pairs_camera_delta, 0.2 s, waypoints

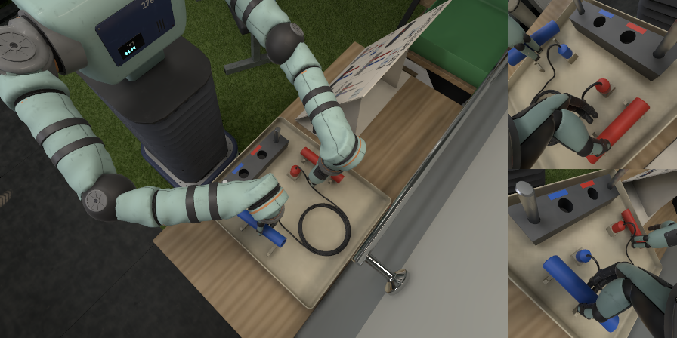R 28 150 653, -22 79 57, 61 -34 71, 23, tips 13 22 104, 20 58 105, 5 58 105. L 194 1 730, 41 -13 90, 53 -77 -36, 37, tips 13 -14 105, 20 -64 105, 5 -64 105. Base. Camera 1469, -1 -36 -93

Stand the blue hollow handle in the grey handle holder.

R: position x=+0 y=-19 z=-14 rotation rx=-3.5 ry=+6.2 rz=-5.5 grip=-15 thumb thumb_x=+0 thumb_y=+8 thumb_z=-2 index index_x=+0 index_y=-4 index_z=-1 middle middle_x=+0 middle_y=-4 middle_z=-1 | L: position x=+0 y=+1 z=+0 rotation rx=-0.2 ry=-0.1 rz=-0.6 grip=-1 thumb thumb_x=+0 thumb_y=+0 thumb_z=+0 index index_x=+0 index_y=+0 index_z=+0 middle middle_x=+0 middle_y=+0 middle_z=+0 | base forward=+0 left=+0 turn_left=+0.0
